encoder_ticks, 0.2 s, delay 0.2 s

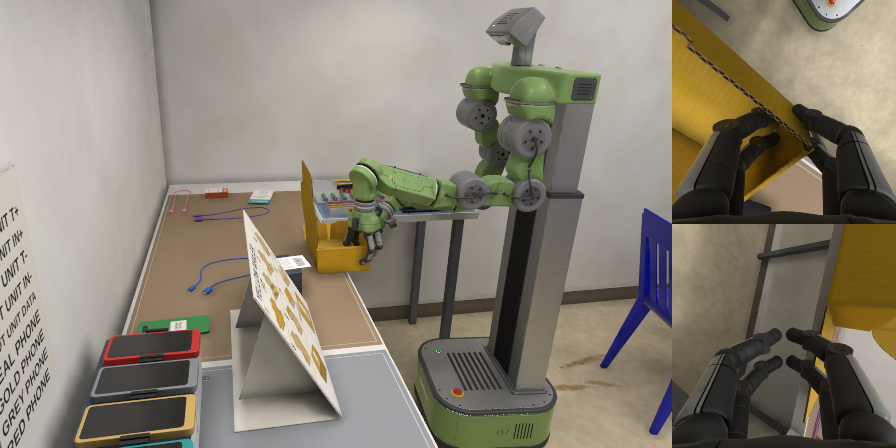R joints -4 -35 38 95 50 -54 -28, 515 -58 772, 72 48 -50, 41 28 87, 4, tips 18 -10 146, 18 10 147, -18 10 147, -18 -10 147. L joints 5 -8 89 25 50 -135 3, 532 231 839, 0 -1 -100, -73 68 -1, 3, tips 19 15 145, 18 -4 139, -18 -12 144, -18 13 145. Torso joints 613. Base. Camera 745 1593 1464, -9 -93 -35, -100 9 3
1998,1644,2480,3127,2616,1430,1733,4,18,-10,146,18,10,147,-18,10,147,-18,-10,147,2099,1957,3058,2337,2622,518,2080,3,19,15,145,18,-4,139,-18,-12,144,-18,13,145,613,0,0,2048

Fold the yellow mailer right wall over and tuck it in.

1990,1687,2485,3088,2607,1423,1755,4,18,-10,147,18,11,148,-18,10,147,-18,-10,147,2098,1959,3057,2336,2621,517,2080,0,16,-4,134,25,13,129,-10,13,130,-10,-13,130,613,0,0,2048
